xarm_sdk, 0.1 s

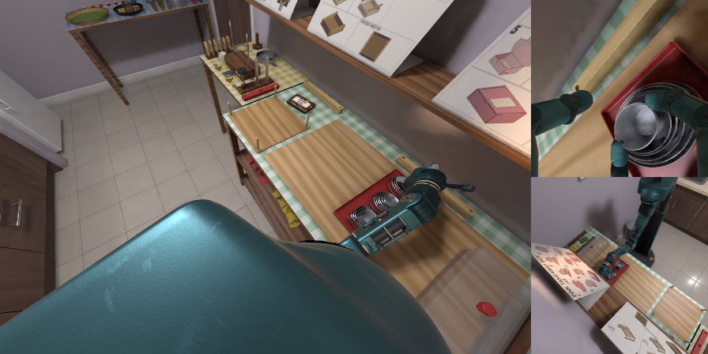R 704 -67 93, 71 5 -70, -70 -5 -71, 58, tips 0 -38 152, 32 19 153, -32 18 152. Base. Head 49 59. Camera 75 51 651, 34 39 -85, 75 -66 0
arm.set_servo_cartesian([704.0, -66.6, 93.2, -134.7, 0.0, -85.8])
arm.set_gripper_position(333)
arm.move_thumb(0.0, -37.7, 152.4)
arm.move_index(32.2, 18.6, 152.5)
arm.move_middle(-31.9, 18.4, 152.0)
base.move(0.0, 0.0, 0.0)
head.move(48.8, 58.7)

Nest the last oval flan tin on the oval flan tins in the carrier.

arm.set_servo_cartesian([704.1, -66.8, 93.4, -134.7, -0.1, -85.8])
arm.set_gripper_position(247)
arm.move_thumb(0.0, -39.3, 152.4)
arm.move_index(22.6, 13.5, 149.5)
arm.move_middle(-22.9, 12.9, 149.5)
head.move(48.7, 58.7)
